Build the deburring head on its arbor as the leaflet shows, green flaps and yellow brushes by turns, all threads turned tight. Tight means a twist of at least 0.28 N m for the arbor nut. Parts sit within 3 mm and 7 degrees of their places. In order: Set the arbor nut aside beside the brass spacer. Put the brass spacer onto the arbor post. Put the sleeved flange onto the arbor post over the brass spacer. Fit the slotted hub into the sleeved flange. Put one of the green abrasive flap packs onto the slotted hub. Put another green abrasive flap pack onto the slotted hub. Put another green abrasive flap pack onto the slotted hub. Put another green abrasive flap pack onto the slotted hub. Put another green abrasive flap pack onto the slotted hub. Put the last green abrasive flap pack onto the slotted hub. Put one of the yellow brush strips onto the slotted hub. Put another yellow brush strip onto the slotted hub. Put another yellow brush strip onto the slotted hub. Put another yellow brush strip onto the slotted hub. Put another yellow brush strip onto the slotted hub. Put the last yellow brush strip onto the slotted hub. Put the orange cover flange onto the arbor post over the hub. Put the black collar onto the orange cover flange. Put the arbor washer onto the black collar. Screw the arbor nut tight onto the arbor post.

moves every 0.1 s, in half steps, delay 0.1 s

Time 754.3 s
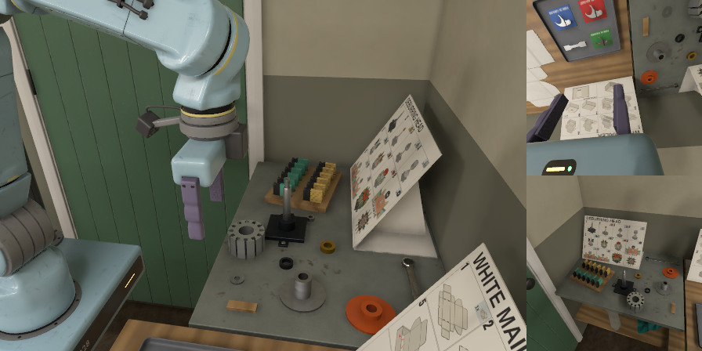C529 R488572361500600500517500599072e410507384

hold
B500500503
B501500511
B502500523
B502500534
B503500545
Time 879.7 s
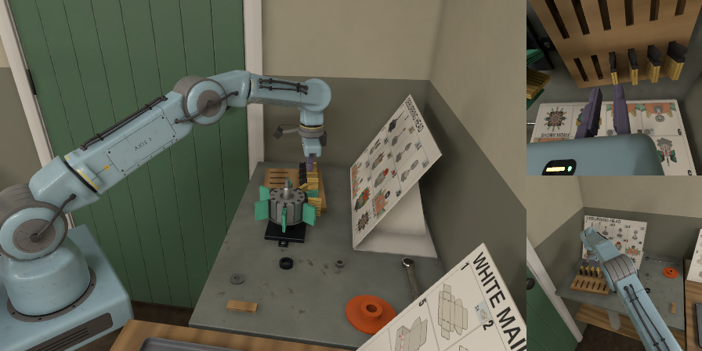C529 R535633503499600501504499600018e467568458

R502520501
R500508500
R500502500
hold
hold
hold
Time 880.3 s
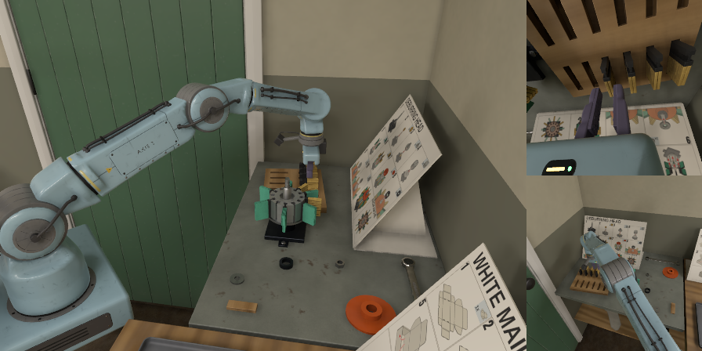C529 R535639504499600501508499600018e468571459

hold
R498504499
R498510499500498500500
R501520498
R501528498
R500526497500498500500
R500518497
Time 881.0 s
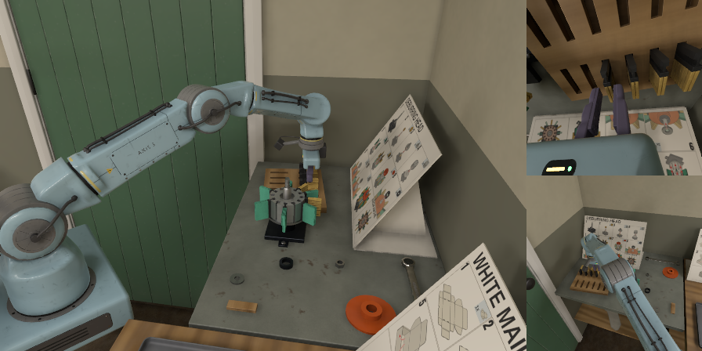C529 R535643504499600501507499600018e468572459

R500510497
R500506500
R500502500
R500502500
R500500500500500500482
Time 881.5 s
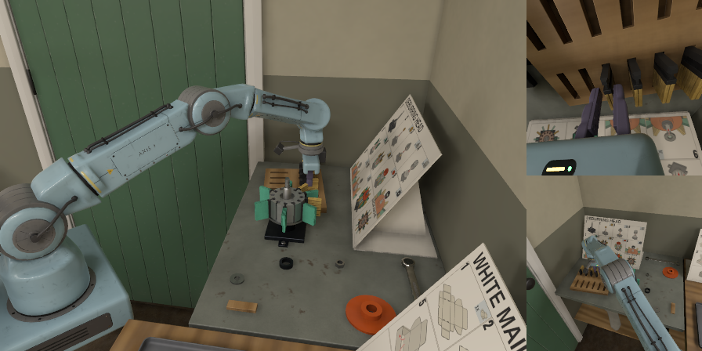C529 R535645503499600501506499600018e469573459

R500500500
hold
hold
hold
hold
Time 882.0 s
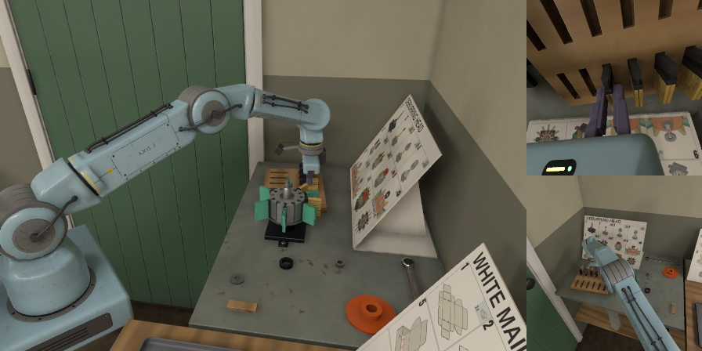C529 R535645503499600501506499600009e469573459

hold
hold
R500492500
R500480500
R500456500
R498436499500502500500
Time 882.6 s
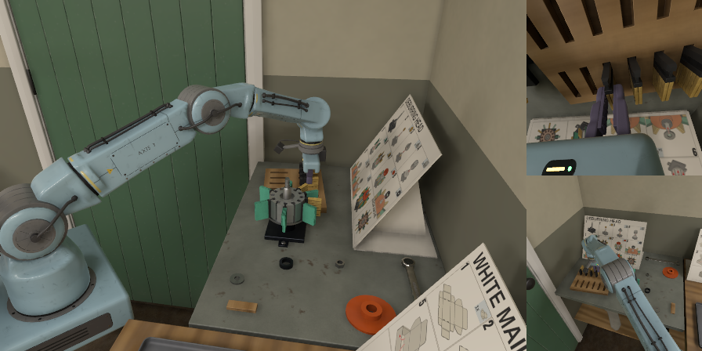C529 R535643503499600501506499600009e468572459

R500424487500508500500
R501424473500516500500
R504438442500530500500
R502456416500546500500
R502466396500556500500
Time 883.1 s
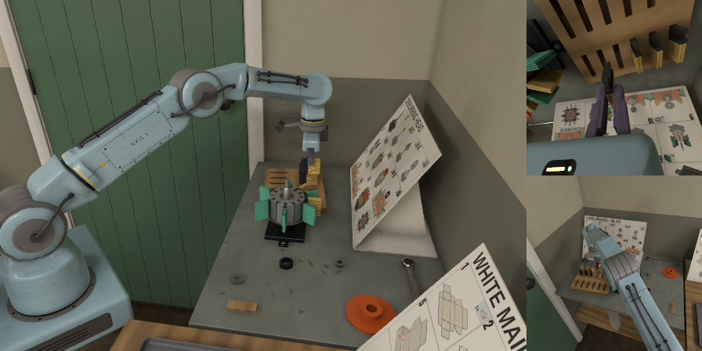C529 R535626497500600501518499598009e465561455

R501470390499560502500
R502472386499564502500
R500474384500564500500
R490476391500560500500e480448454
R479480403499556502500
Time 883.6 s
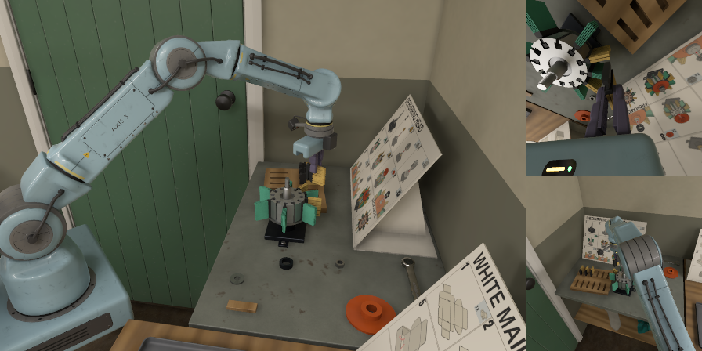C529 R535617467500600501569499573009e460543443

R455490420499550502500
R439504441500542500500
R445518463500528500500
R463526479499516502500
R483524492
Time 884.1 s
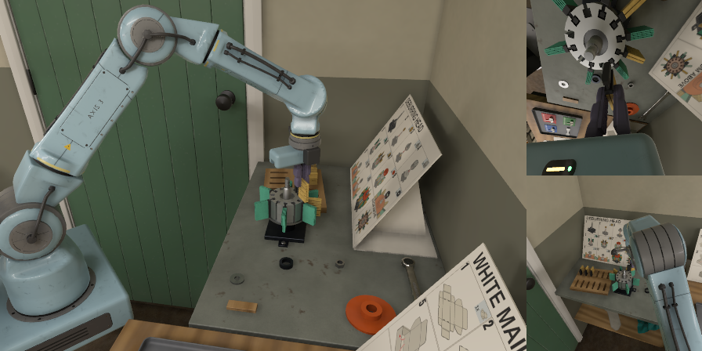C529 R524617448501600501592499538009e450530436

R496514499
R500506500500500500500
hold
hold
hold
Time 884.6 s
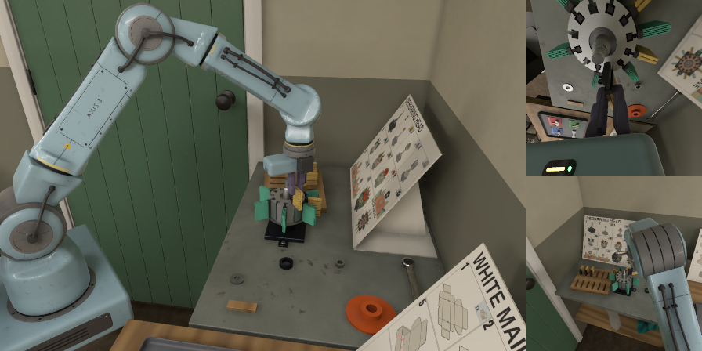C529 R522620447500600501593500536009e450530436

hold
R501500498
R502500494
R503502490
R504504488
R503508492
R501510496
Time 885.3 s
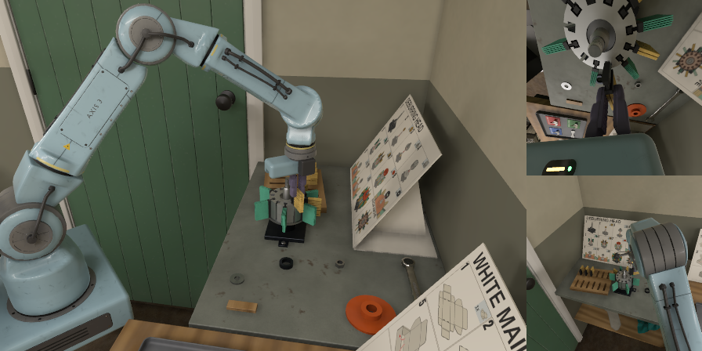C529 R523621445500600501593500536009e451530435

R500508500
R500504500
R500502500
hold
hold
R500506500
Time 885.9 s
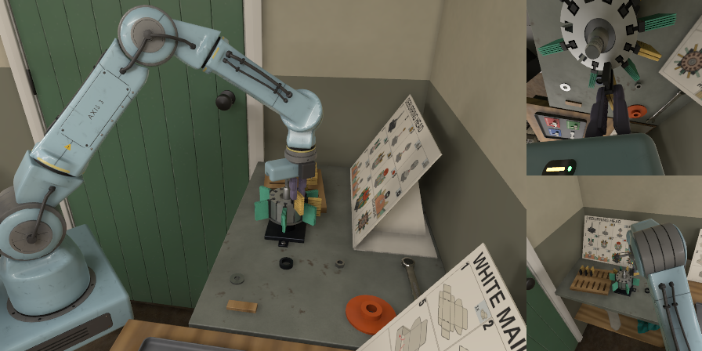C529 R523622445500600501593500536009e451531435

R500516500
R500532500
R500542500
R500542500
R500534500
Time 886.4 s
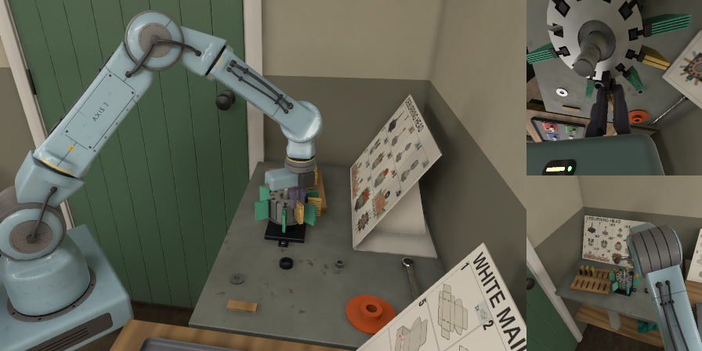C529 R522630445500600501593500536009e453533436

R500520500
R500510500
hold
hold
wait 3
R500500500500500500510
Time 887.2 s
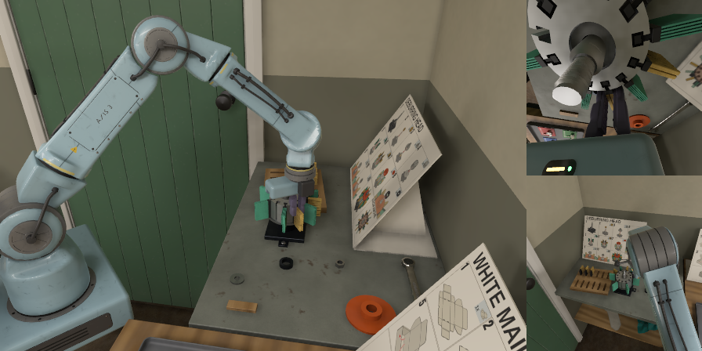C529 R523634445500600501593500535009e455535437

R500502500500500500506
hold
R498500499
R500498500
R504496501
